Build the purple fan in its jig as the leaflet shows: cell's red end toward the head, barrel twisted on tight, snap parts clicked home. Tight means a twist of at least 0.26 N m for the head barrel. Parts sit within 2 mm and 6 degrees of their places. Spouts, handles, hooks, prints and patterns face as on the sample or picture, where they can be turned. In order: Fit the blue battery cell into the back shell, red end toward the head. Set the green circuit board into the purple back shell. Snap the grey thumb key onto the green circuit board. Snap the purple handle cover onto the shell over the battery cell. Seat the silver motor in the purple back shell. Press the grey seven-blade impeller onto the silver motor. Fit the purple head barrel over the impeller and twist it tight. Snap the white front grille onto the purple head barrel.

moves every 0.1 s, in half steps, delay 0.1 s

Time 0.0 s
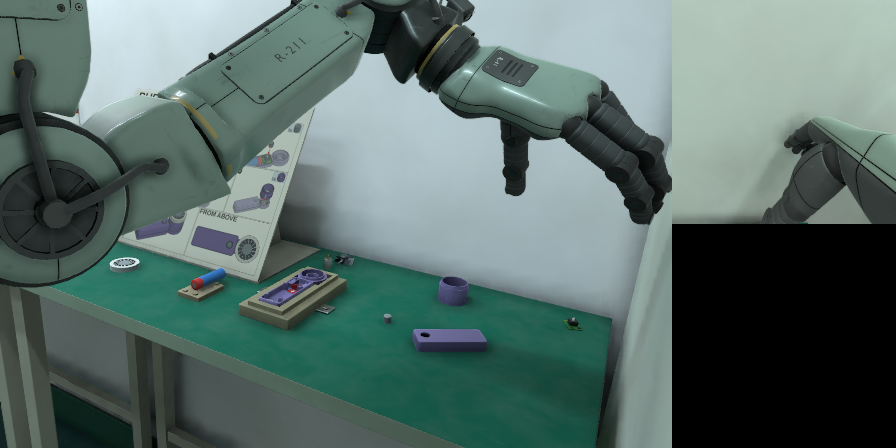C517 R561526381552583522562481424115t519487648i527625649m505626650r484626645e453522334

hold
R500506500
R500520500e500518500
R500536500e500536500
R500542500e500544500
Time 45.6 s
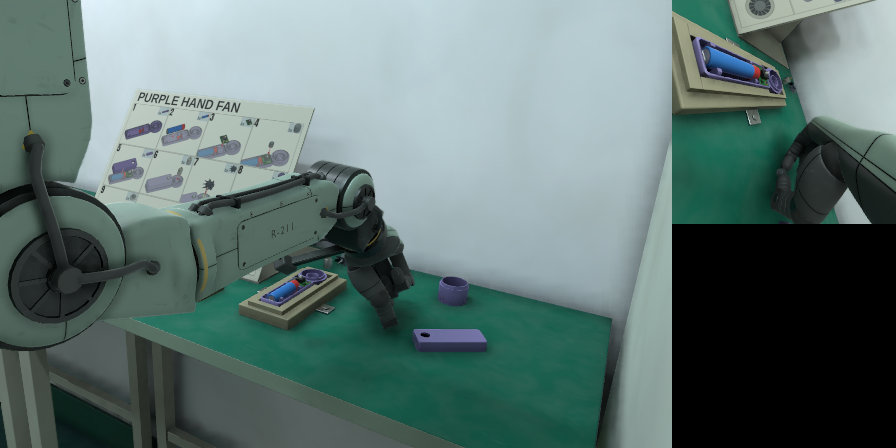C517 R527590430545589497507500600000t522540628i525566630m508553580r487549572e452532333

R467462515500484500500
R449460524500474500500
R438464532500466500500r500501499
R431468535500464500500t501504498i501496498m500500499r500501498
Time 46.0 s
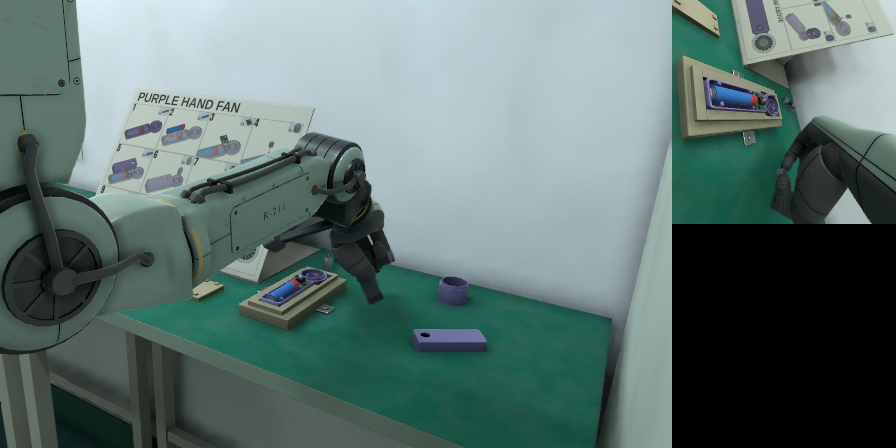C517 R518582435545589504492500600000t522540628i525566630m508554579r487550571e452532332

R427472537500462500500t501505498i501495498m500500498
R427478537500462502500m500500498r500501498
R429484537500464502500t500506498i501494497m500500498
R440490533502468502500t500507497i501493496
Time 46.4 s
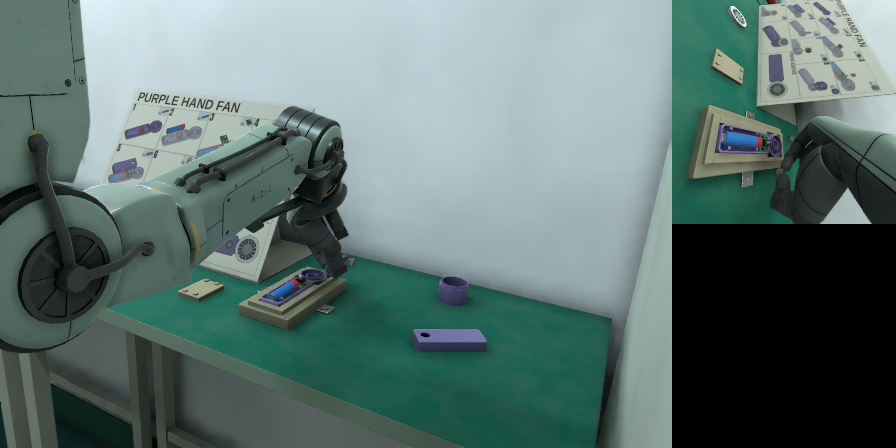C517 R502577443543589516464501593000t523541628i525566630m508554577r487551568e452532332

R451498526502474502500
R471508516500482502500t501508497
R489514506t501507498i501494498
R498510502500496500500t501506498i501495498
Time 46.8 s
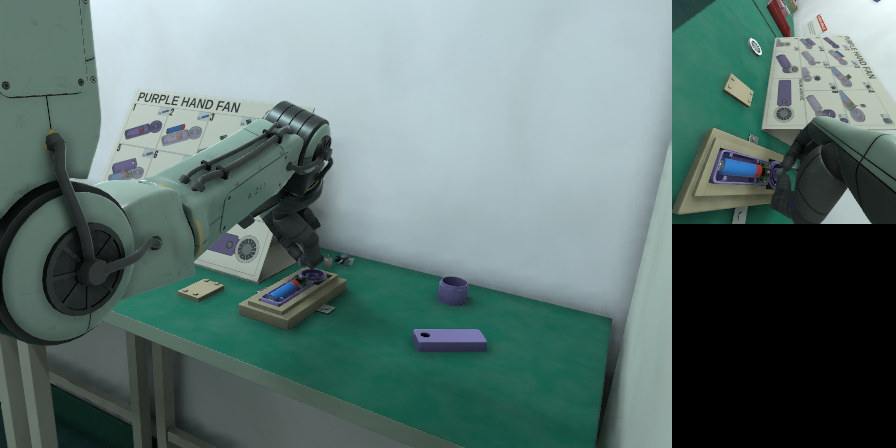C517 R493577448539589523449501586000t522541628i525565630m508554576r487552568e453532334

R500504500502498500500t501503499i501496499
R500500500i501496498m500500501r500500501
Rm500500502
hold
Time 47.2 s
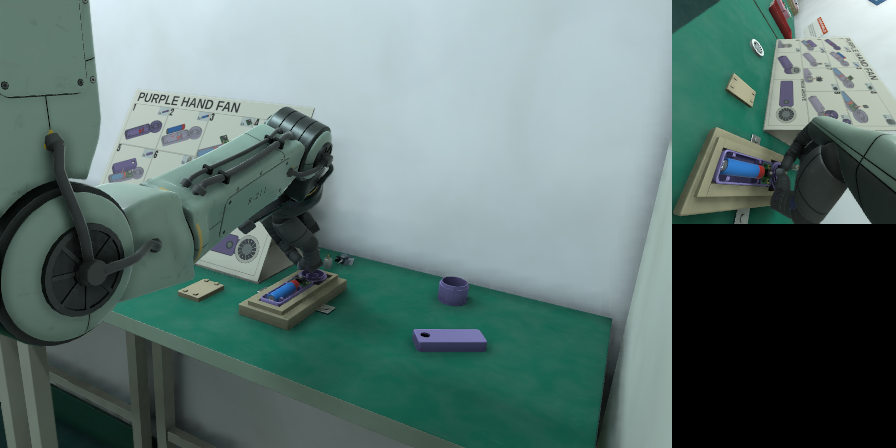C517 R493578448539589524448500586000t523541629i525566631m508554577r487552568e453532334

hold
R500504500496500497500m500500501r500499501
R500508502495500495500
R498512502497500495500
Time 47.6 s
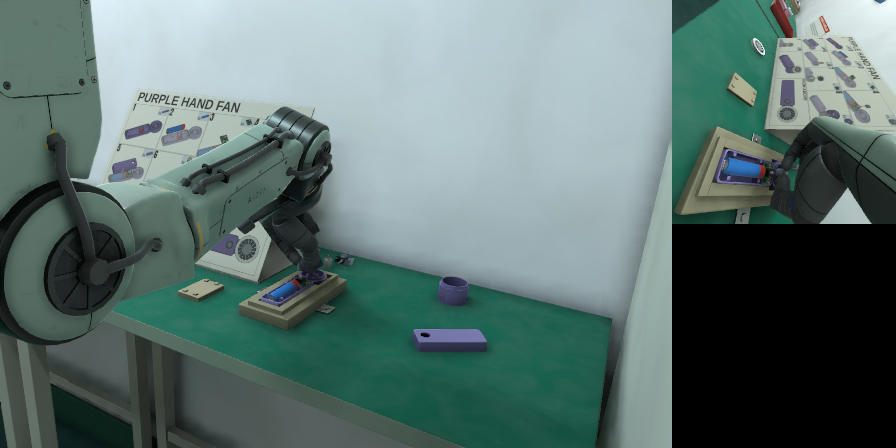C517 R493578448540589522448502586000t523541629i525566631m508554578r487551569e453532334

R498514502496500497500
R498514500
R500510500
hold
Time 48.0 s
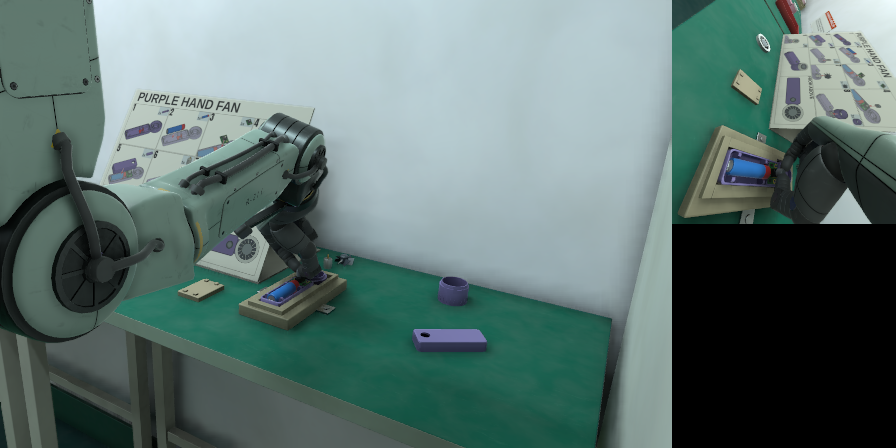C517 R493581448542589520448505586000t523541629i525566631m508554579r487551570e454532334

hold
R500502500
hold
hold
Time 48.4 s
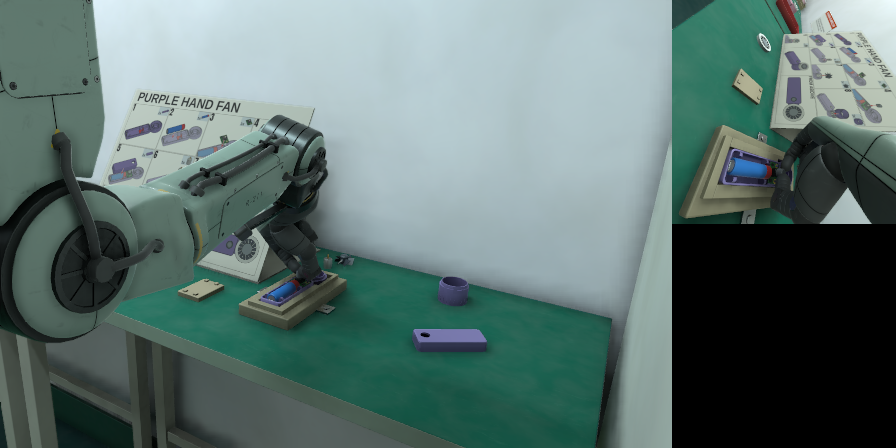C517 R493582448542589520448504586000t523541629i525566631m508554579r487551570e454532334

Rt500506498i501495497
R500504500t501510496i502491495
R500508500t501512495i502489494m500500499
R500512498t501509496i501491495m500500498r500501499
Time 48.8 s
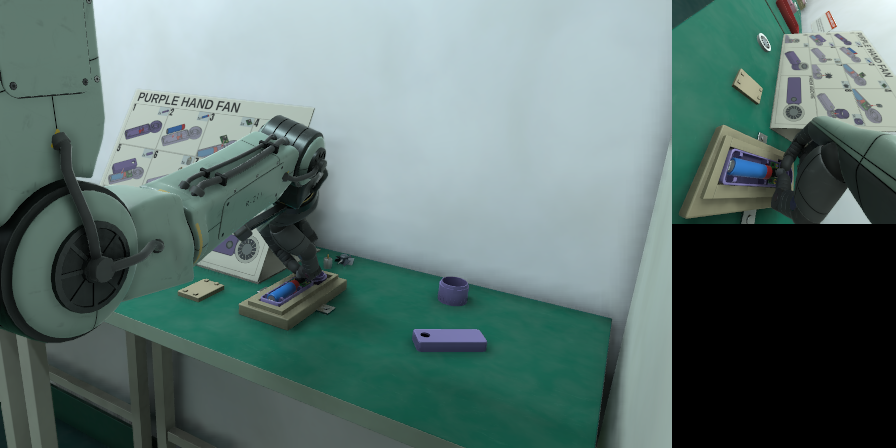C517 R493582448542589521448504586000t521542628i526565631m508554578r487551570e454532334

R500516498t502511496i501489494r500501498
R500520498t504512495i502488493
R500522498t504514493i502487492m500500499
R498526498t504516492i501485491
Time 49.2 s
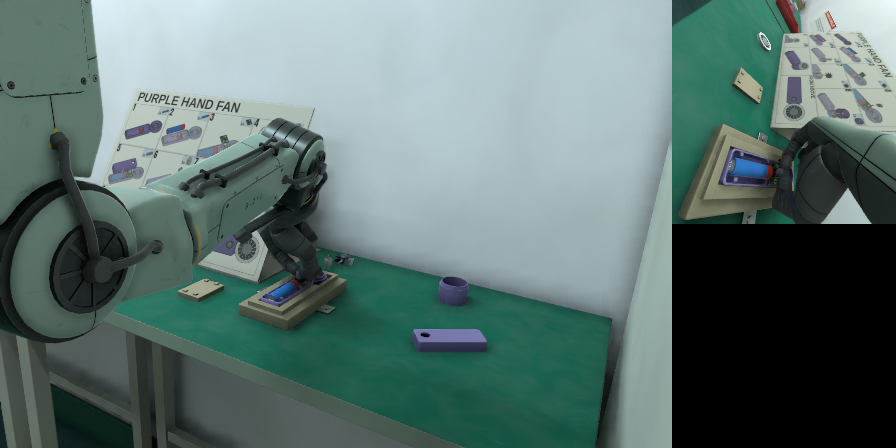C517 R493582449542588521449504586000t521541628i529565630m508554577r487552568e454532334

R499526496t504519491i499484491
Rt505519492
hold
hold
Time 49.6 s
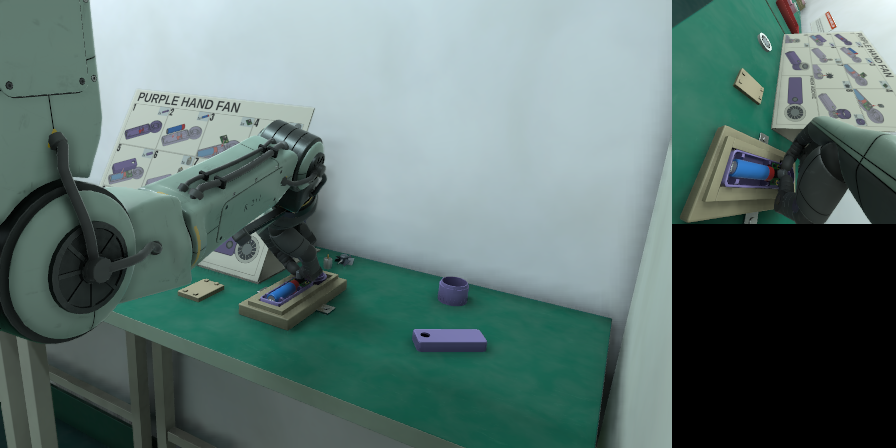C517 R492583448541589521448504586000t518541627i525564629m508554576r487552568e454532334

hold
R502512498t503510496i501492496
R500502500t500499500i500499500
R502500500498500498500i500500499
R502500500i500501500
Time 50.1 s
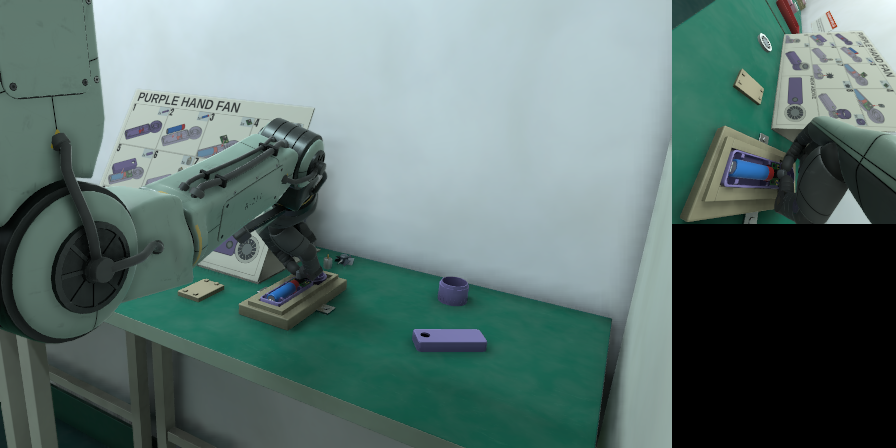C517 R492582448541589520448505586000t517540628i525564629m508554576r487552568e454532334

R500498500t501499500i500501500
R498496500i500501500
Rt500495500i499506500m500500501r500500501
R500494500t502491500i498514500m500499506r500498505
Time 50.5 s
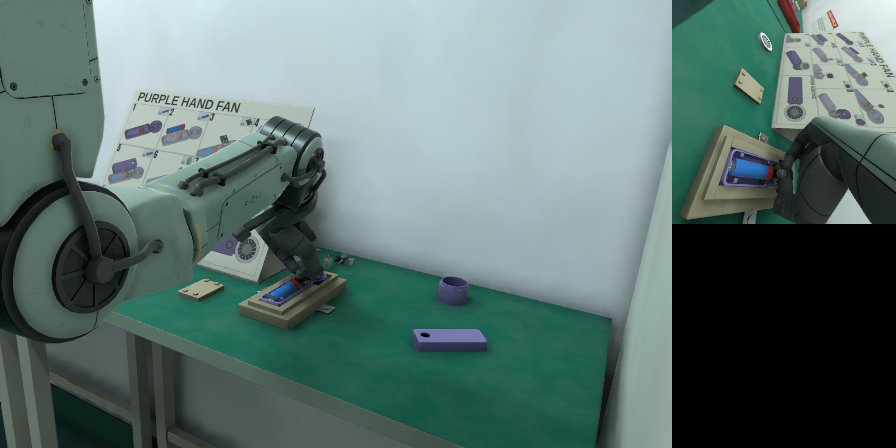C517 R492582448542588520448505586003t518538628i525566629m508554576r487552568e454532334

R500486500t503490501i498515501m500500507r500499506
R502480498500500502500t503490501i498513501m500500507r500499506
R518474491497504506500t502493501i499508501m500500507r500499506
R537474482494510513500t501497500m500499506r500498505
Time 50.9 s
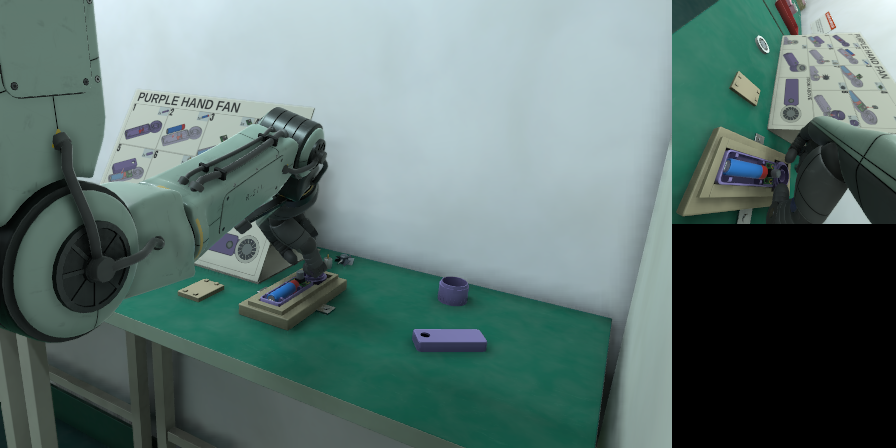C517 R493579448541589520449505586024t521526628i523584630m508553584r487550575e454532335

R560482469491516521500t501500500i500502500r500499504
R578490460488518524500t501501500
R584494457489520529500
R586498455489520529500
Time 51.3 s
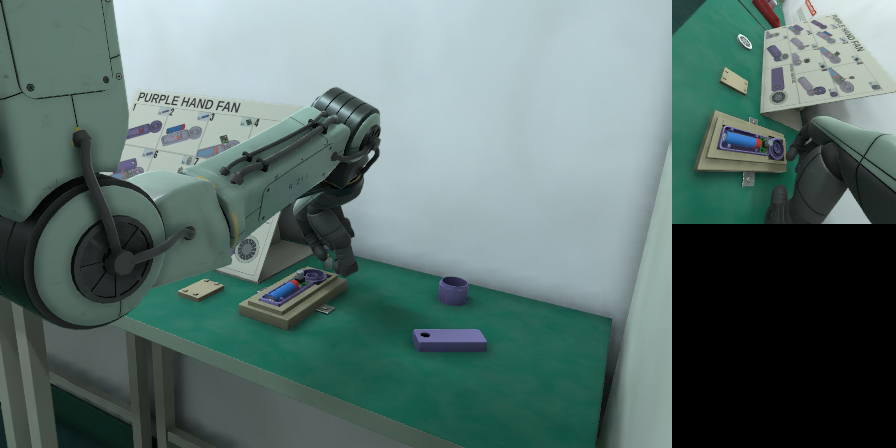C517 R506575440528596509458503591026t522525629i522587630m508552589r487548580e457532339

R587502453489520529500
R589506454489520531500
R589514452491520531500
R591518452493520529500
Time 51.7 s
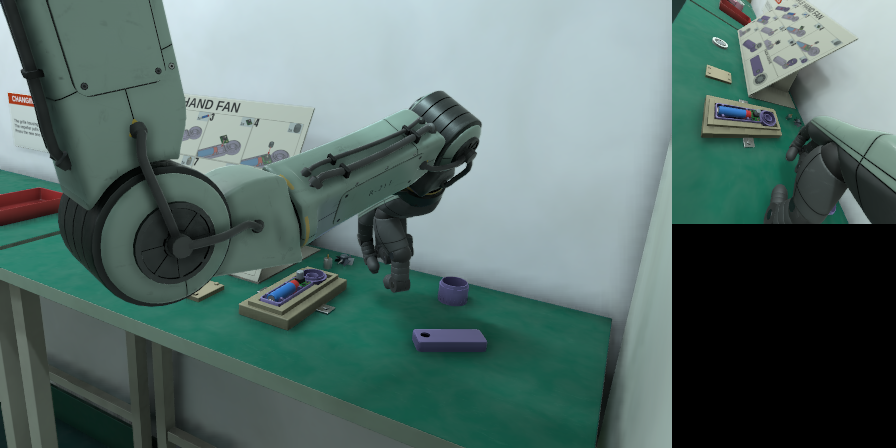C517 R524576430505600500472501596026t522525629i522587630m508552589r487548580e467531347

R589522452493520529500
R583522453495518528500
R570522459496516524500
R552522468497512518500
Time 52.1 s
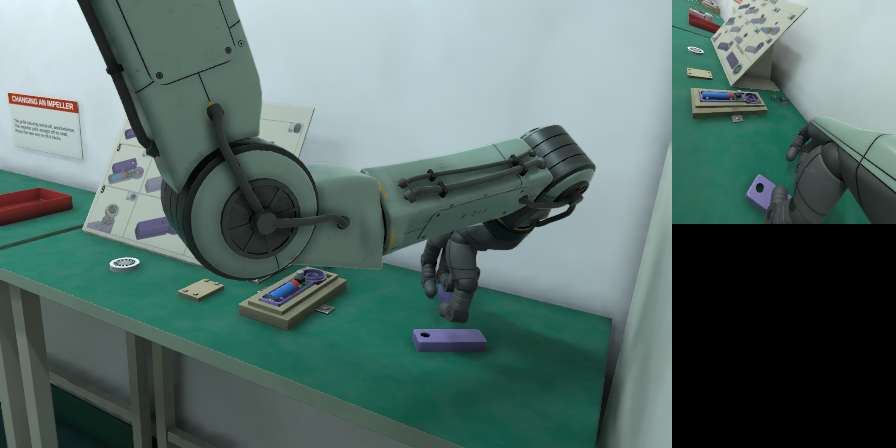C517 R542581419483598498486500599026t522525629i522587630m508552589r487548580e483527351

R527520482498508512500
R507518493499506506500
hold
R498504500
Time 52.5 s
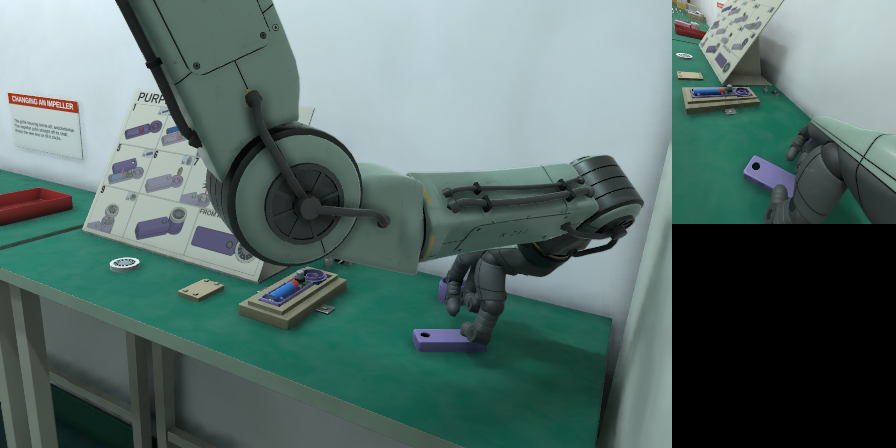C517 R547585416474597498492500600026t522525629i522587630m508552589r487548580e491524352

hold
hold
hold
R496504501
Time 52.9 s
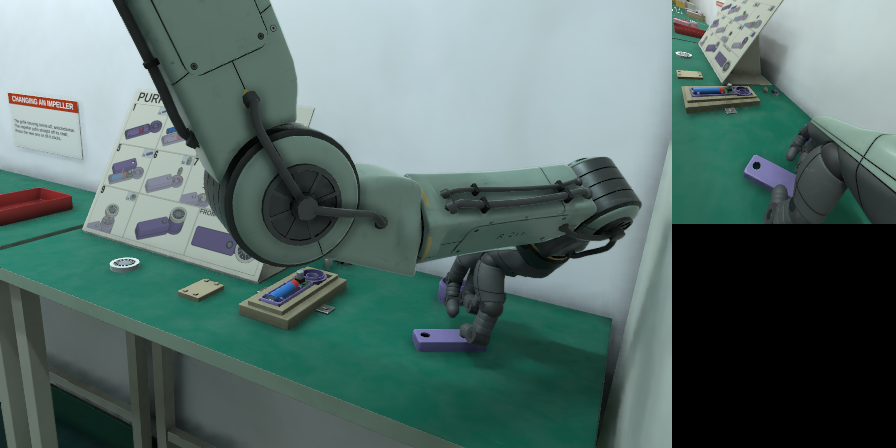C517 R547585415474597498492500600026t522525629i522587630m508552589r487548580e491524352

R494512501
R492518499
R490522498
R492520499
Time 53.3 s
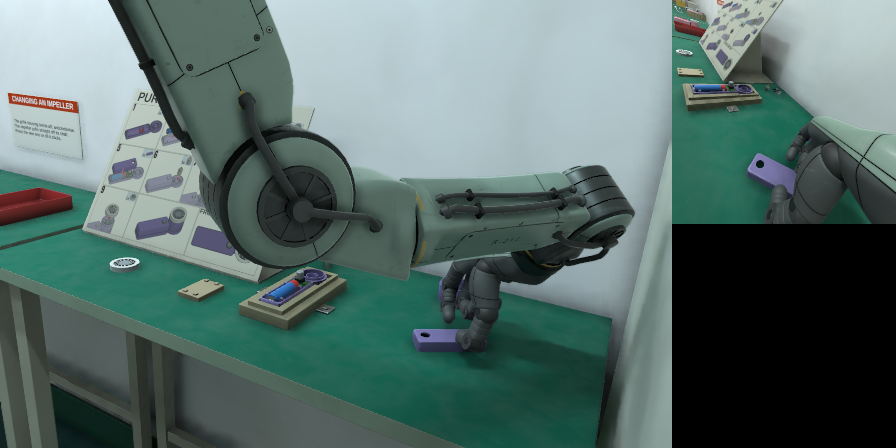C517 R546588415474597498491500600026t522525629i522587630m508552589r487548580e490524352

R494514499
hold
hold
R500500500
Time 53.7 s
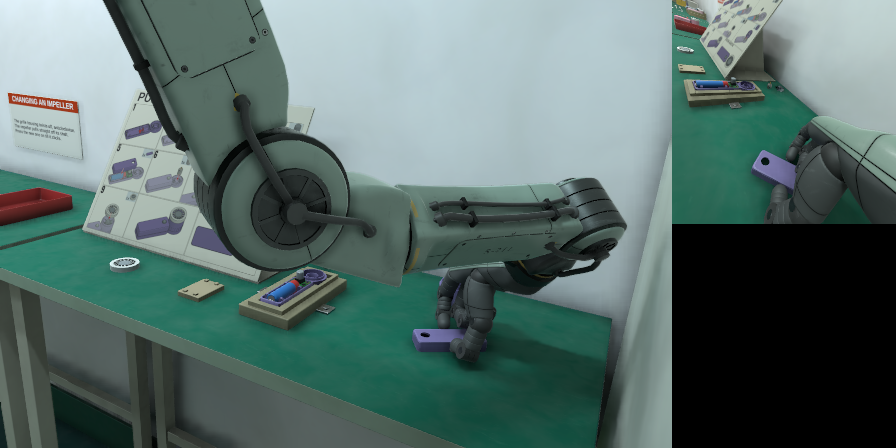C517 R545591415474597498491500600026t522525629i522587630m508552589r487548580e489525351

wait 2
R500502500t500502500i500499500
Rt500505500i500495500
hold
Rt500504500i501495500
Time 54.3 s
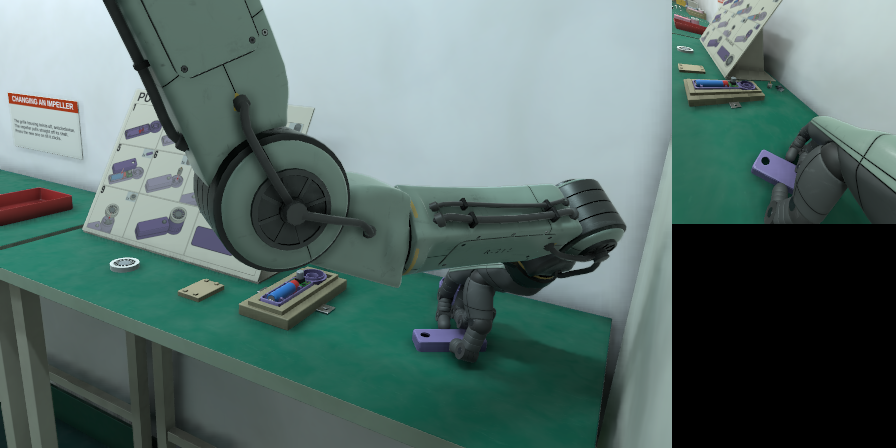C517 R545591415474597498491500600021t522528629i523584630m508552589r487548580e489525351

Rt500501500i500498500
Rt500500499i500498499r500500499
Rt500504498i501495498m500500497r500500496
Rt500507498i501492497m500500496
Rm500500496r500500496
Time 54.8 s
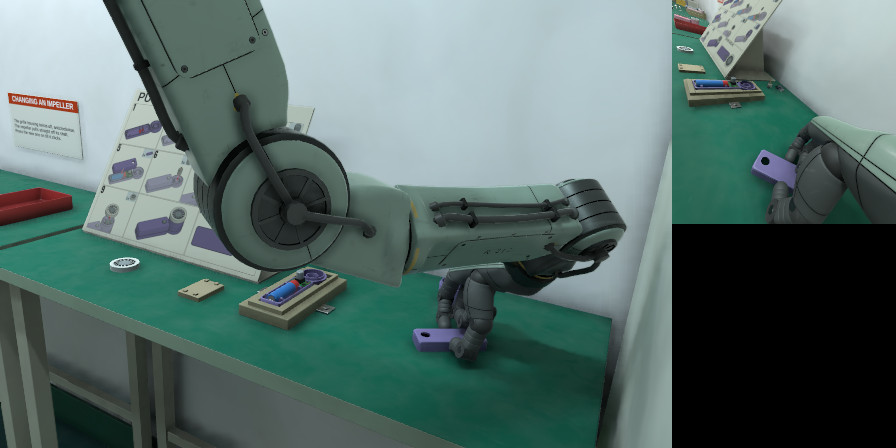C517 R545591415474597498491500600018t522530628i523581630m508552586r487549576e489525351

Rt501508498i502491498m500500496r500500497
Rm500500496r500500497
R500490502t501508498i501491497m500500496r500501497
R498480502500502500500m500500496r500501497
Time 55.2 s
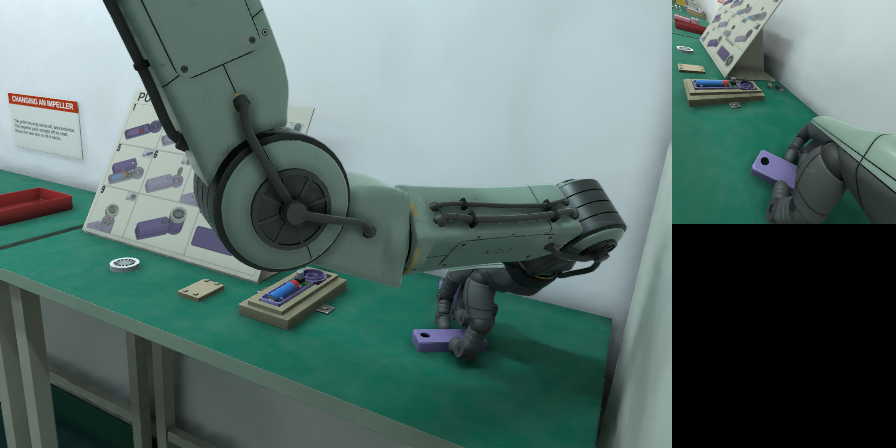C517 R545591415474597498492500600017t523530629i524581631m508552582r487549573e489525351

R489472504500512500500
R477472506500524502500m500500497r500501497
R468476509500532500500
R466484513500536500500m500501498r500501498
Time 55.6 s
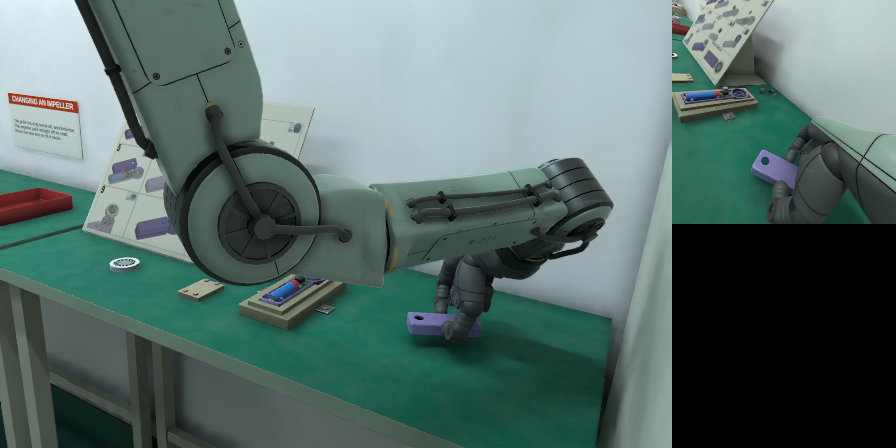C517 R540585417474597502508500600017t523530629i523581631m508552577r487550569e480528348

R464488512500538500500
R466488513500538500500
R466488513502536500500
R464486512502536500500
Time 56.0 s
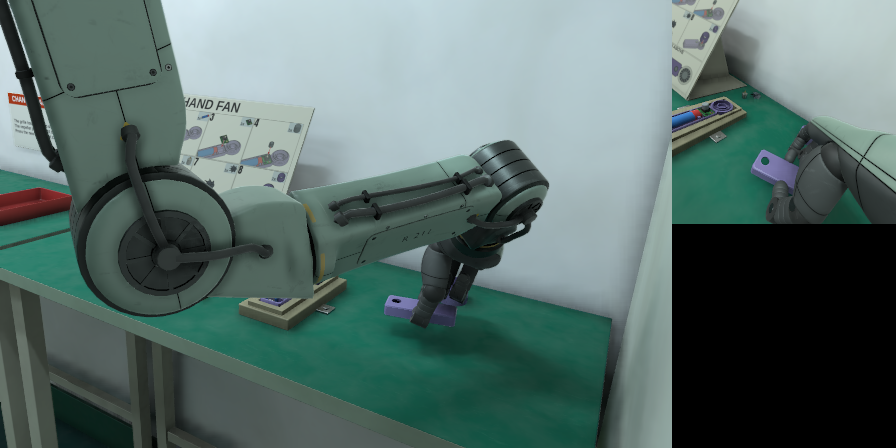C517 R534582420476597508532500595018t523530629i523581631m508553576r487551568e469531344

R464488512500538500500
R464488512500538500500
R463488514500536500500
R463490514500536500500
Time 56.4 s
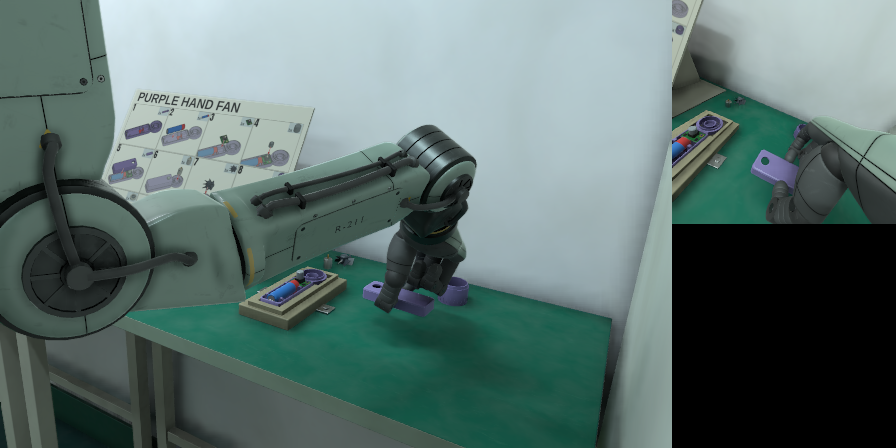C517 R526579423479597515558500582018t523530629i523581631m508553576r487551568e457532337

R464490512502538500500
R464490512502538500500
R463492514500538500500
R463494514500538500500
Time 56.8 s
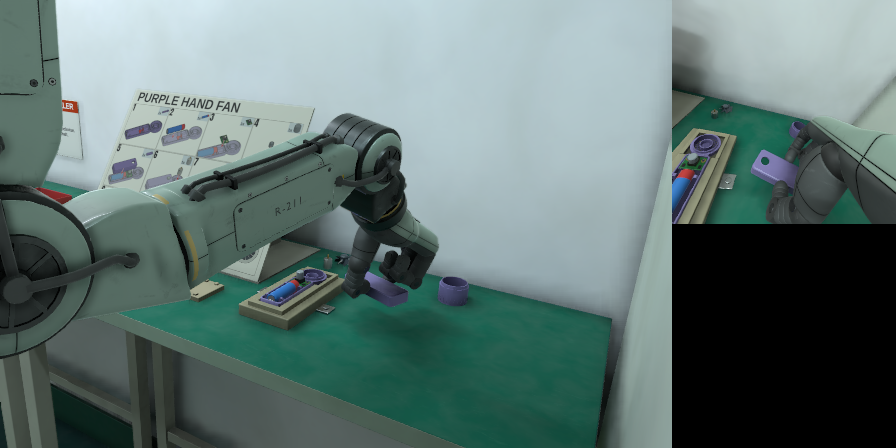C517 R518577426484597520579500562018t523530629i523581631m508553576r487551568e449532330

R463494514500538500500
R463494514500536500500
R463496514500536502500
R463496514502538500500
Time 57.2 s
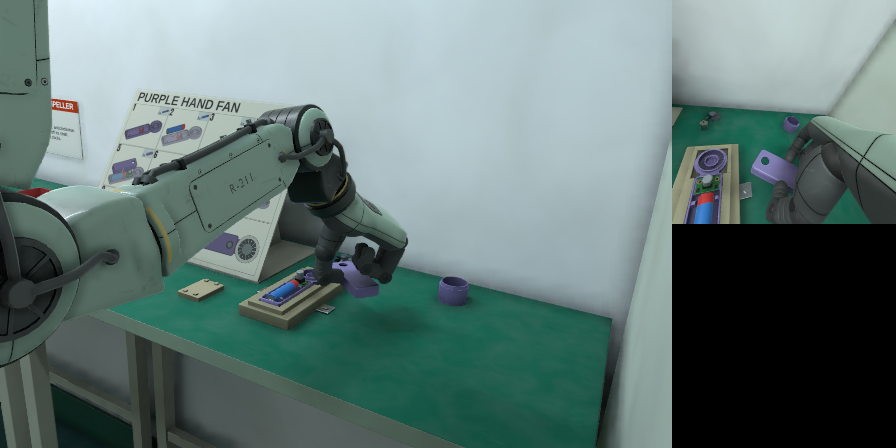C517 R510576429491597524593500537018t523530629i523581631m508553576r487551568e448532325

R463496516502538500500
R461496516500538502500
R461498516500538502500
R461500516500538502500
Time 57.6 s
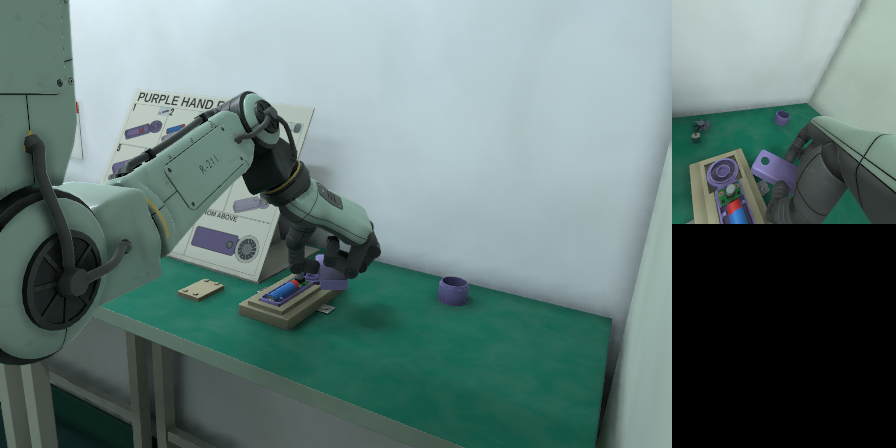C517 R502575432498596526600500509018t523530629i523581631m508553576r487551568e452532327

R463500516500538502500
R463502516498536502500
R463502516498536502500
R463502516498538502500
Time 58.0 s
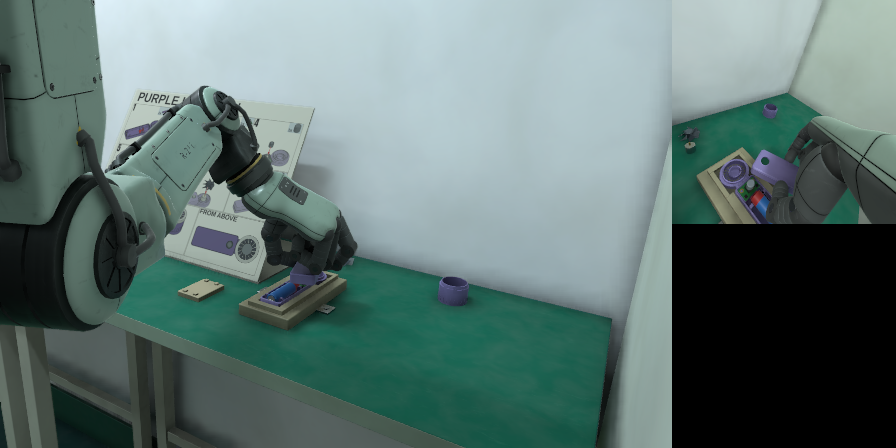C517 R494575436506596526598499480018t523530629i523581631m508553576r487551568e454532336

R465506515500536502500
R472508512500532502500
R483512507497524504500
R493512503498514502500
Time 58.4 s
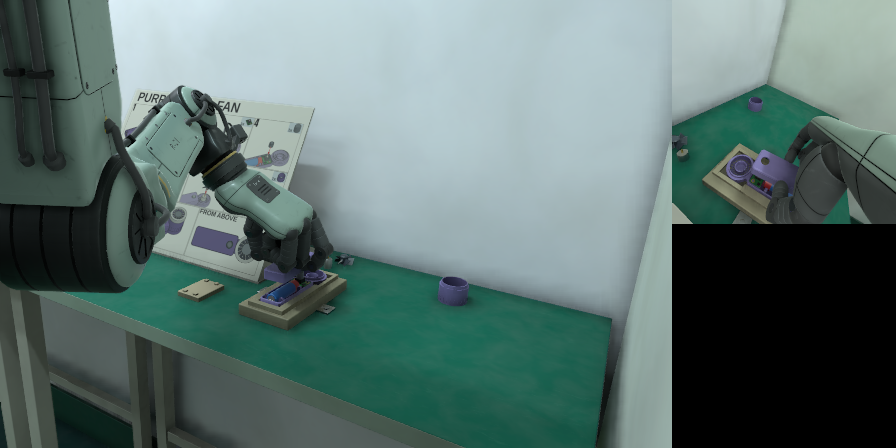C517 R487576438512596524590499456018t523530629i523581631m508553576r487551568e454532348

R500508500500506502500
R500502500500502502500
hold
hold
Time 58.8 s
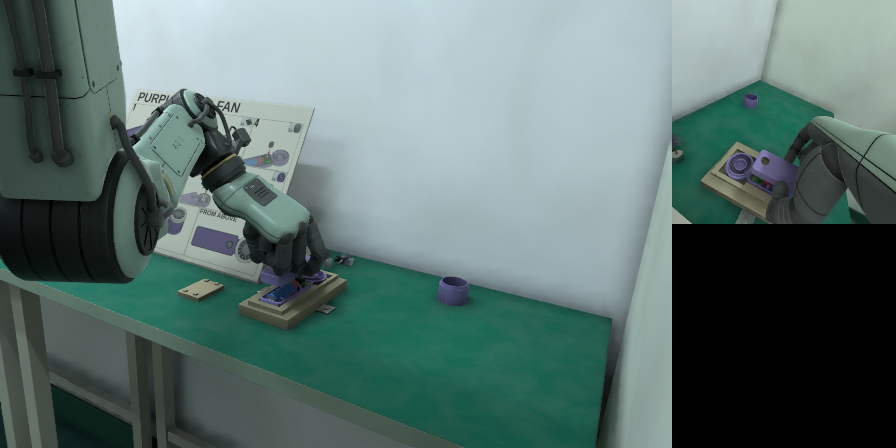C517 R487577438513597523587500451018t523530629i523581631m508553576r487551568e454531351

hold
R502510500
R502520500
R500522500
R500520500
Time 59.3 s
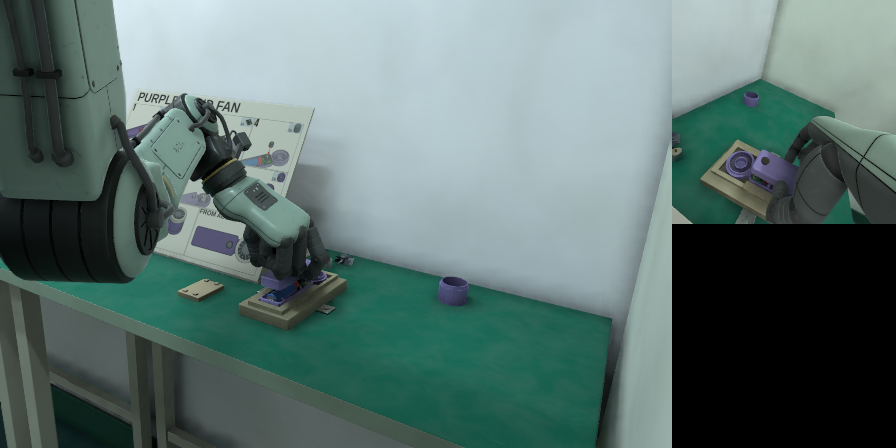C517 R487580438512597522587500451018t523530629i523581631m508553576r487551568e454531351

R500518500500498500500
R500514500
hold
hold
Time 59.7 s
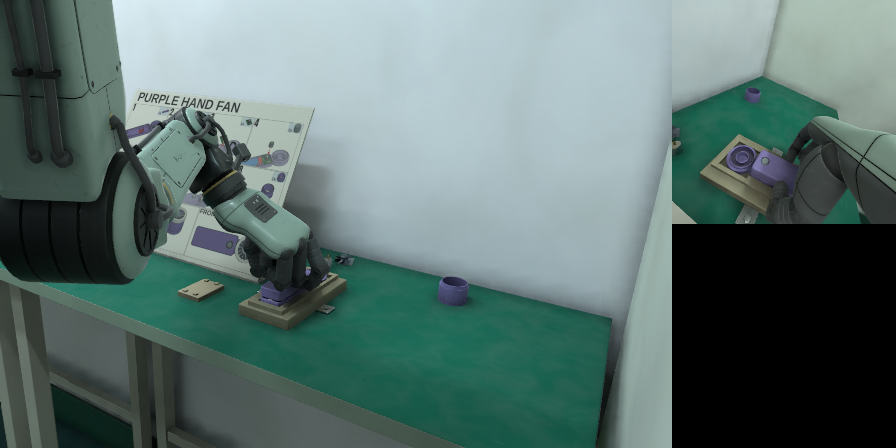C517 R487584438512597523588500452018t523530629i523581630m508553576r487551568e454531351

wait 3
Rt500504499i501495499
R500500500500498500500t499500500i500499500
Rt500499500i500501500
hold
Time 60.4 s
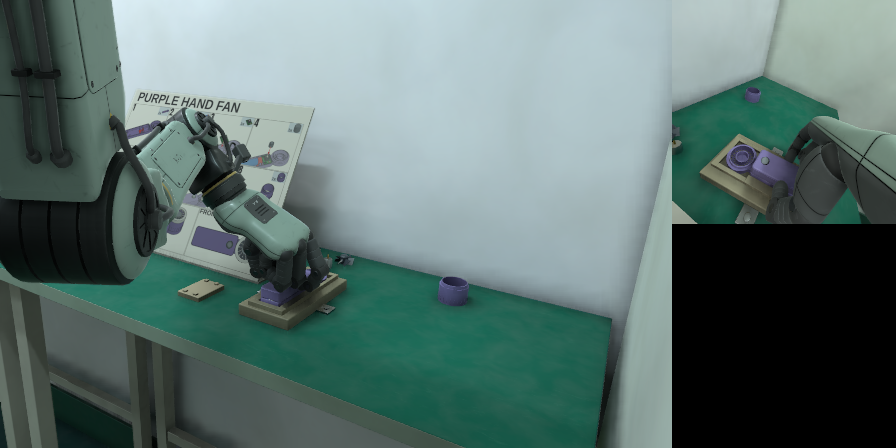C517 R487584438512597523588500453018t523530629i523581631m508553576r487551568e454531350

Rt500499500i500501500
Rt500498500i500501500
R500492500t500497500i500502500
R500486500
R500482500500502500500t500499500i500502500m500499503r500499503
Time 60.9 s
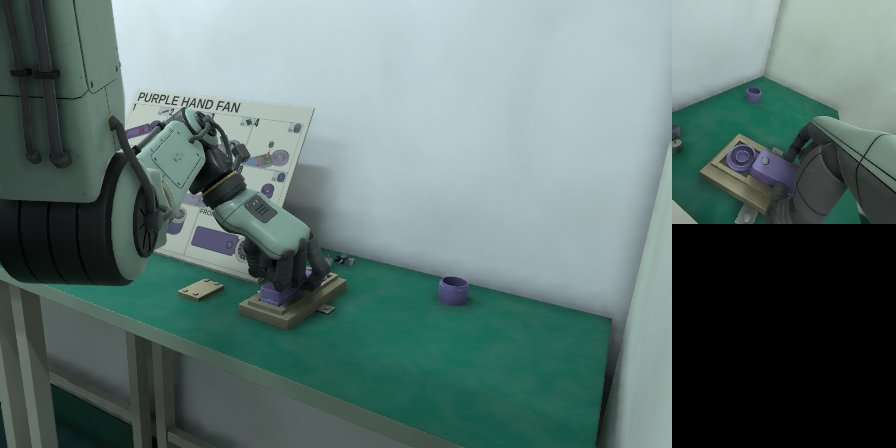C517 R487583438512597523588500453022t523527629i523583631m508553576r487551568e454531350

R500482500t500501500m500500507r500499506
Rm500500507r500499506
Rm500500507r500499507
Rm499500506r500499506
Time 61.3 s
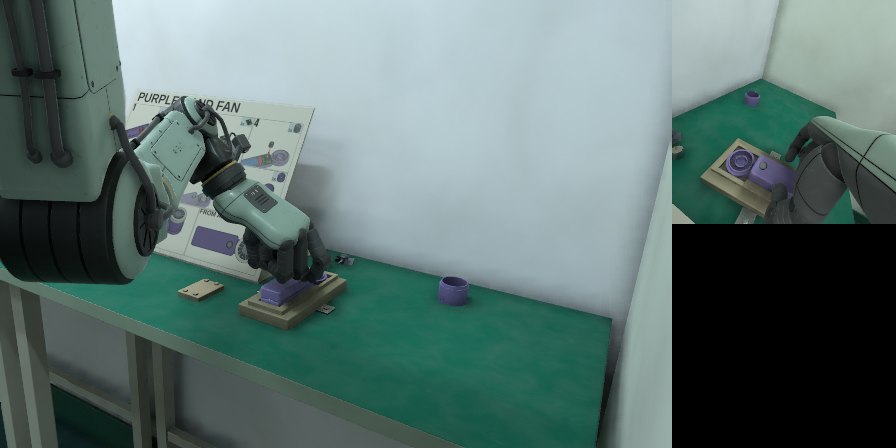C517 R487580438512597523588500452023t523527629i523585631m508553583r487549574e454531351

hold
Rt500502500i500498500m500500503
Rt499505500i500494500r500500501
Rt500508500i501491500
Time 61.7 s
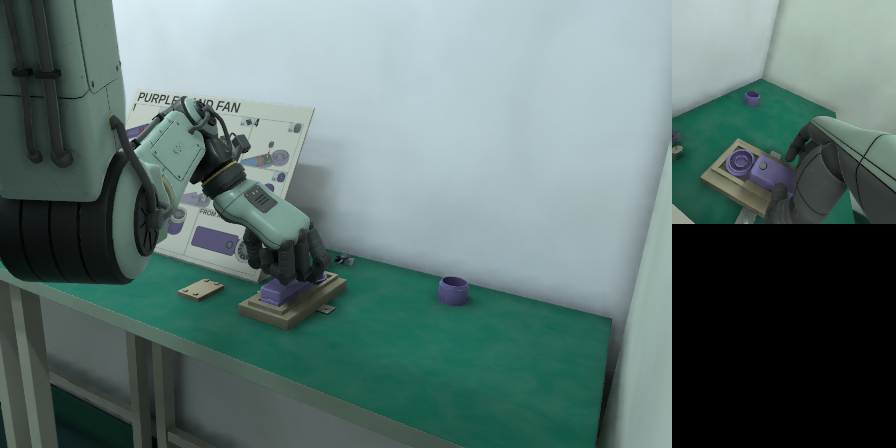C517 R487580438512597523588500452022t523528629i523585631m508553589r487549579e454531351

Rt500510500i501490500
R500502500t500508500i501494500
Rt500506500i501495500
Rt500496499i501497499
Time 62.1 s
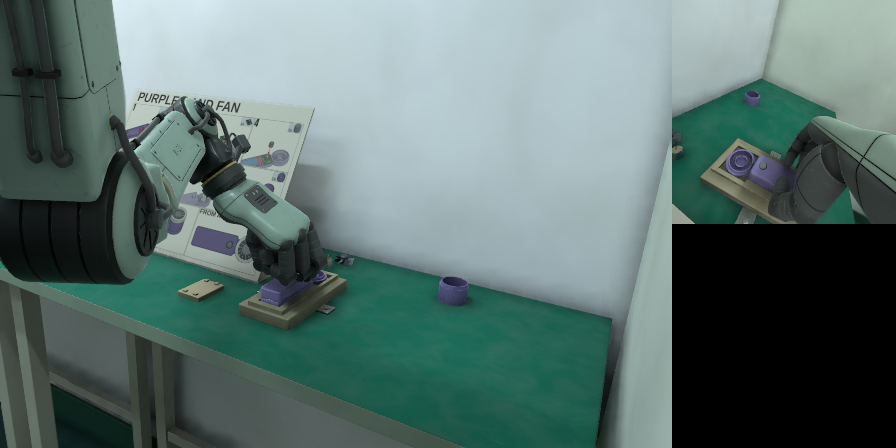C517 R487580438512597523588500452006t522538629i524574631m508552590r487549580e454531351

Rt501503496i502489495m500500497r500500497
Rt500498500i500499500m499500500r500499500
Rt499502501m500500501r500500501
R500502500t499500500i499502501r500500501
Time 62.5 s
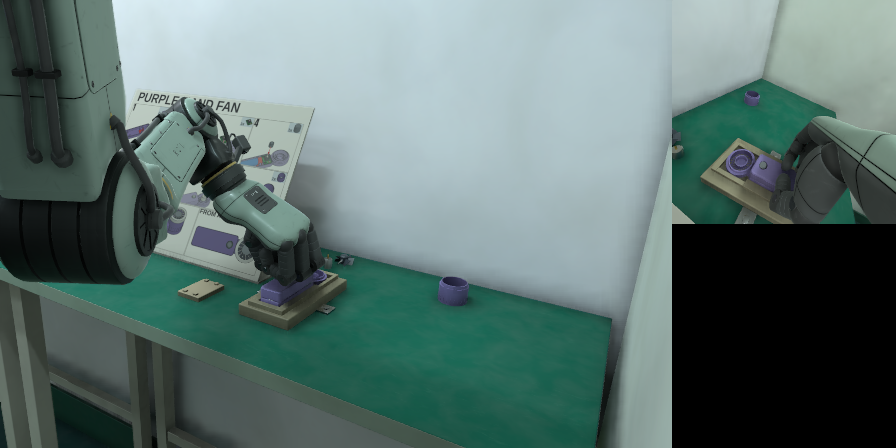C517 R487580438512597523588500452000t523540627i525566628m508552588r487548578e454531351

Rt499502500i499502500
Rt500502500
R500504500
R500508498i500501501
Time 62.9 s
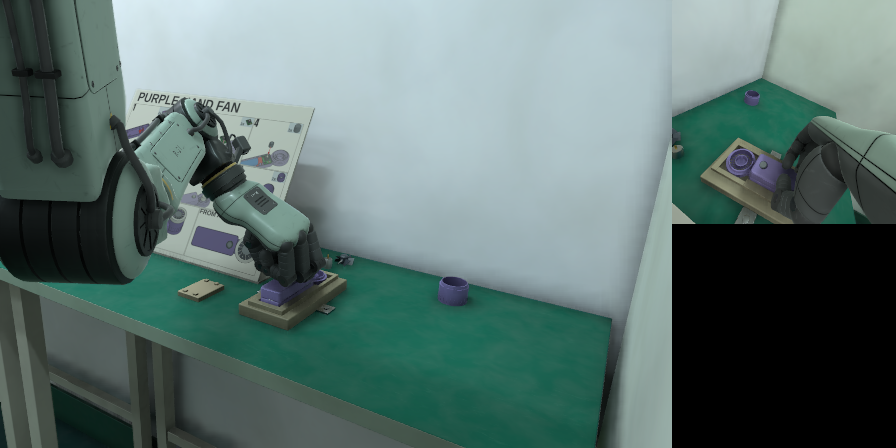C517 R487580438512597523588500452002t522541628i524571630m508553590r487548579e454531351

R500514498
R500518500
R500524500t500500501
R500528498
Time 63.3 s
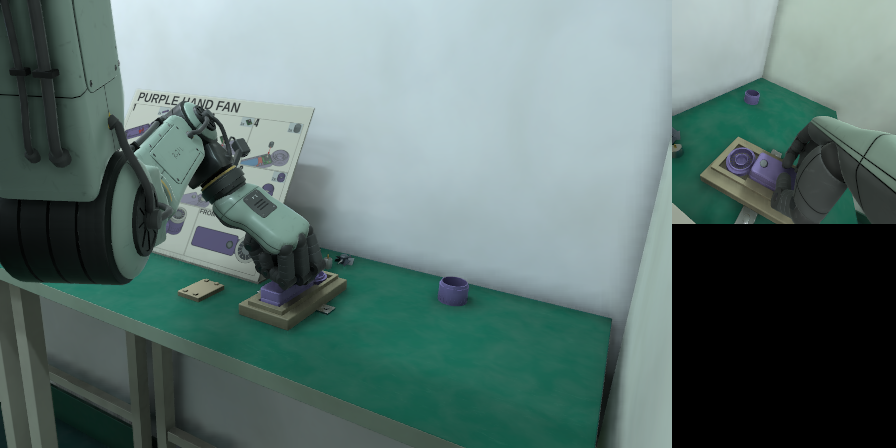C517 R487582438513596523588500452001t523542627i524571630m508553590r487548579e454531351

R500532498t500500501i500499500m500500499
R502536498t500504500i500496499m500500497r500500497
R502536498t501508498i501492498m500499496r500500496
R500536498t501513496i502488496m500500496
